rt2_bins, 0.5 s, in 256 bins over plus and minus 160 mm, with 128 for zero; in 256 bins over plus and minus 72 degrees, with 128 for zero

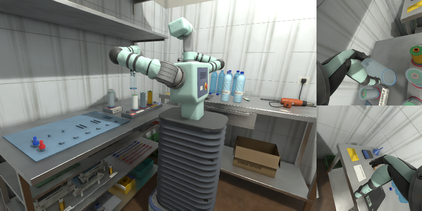R 270 -506 313, 0 0 -100, 50 -87 1, 81, tips 13 -10 103, 18 89 104, 3 90 105. L 523 -59 304, 0 0 -100, -79 61 0, 50, tips 13 -8 105, 20 -70 105, 5 -71 105. Base. Camera -303 924 393, 49 -83 -26, -86 -52 3

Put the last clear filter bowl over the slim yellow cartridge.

0 128 128 128 128 128 128 0 128 128 128 128 128 128 128 128 128 81 46 125 128 128 130 143 128 128 128 128 128 128 128 128 128 128 128 128
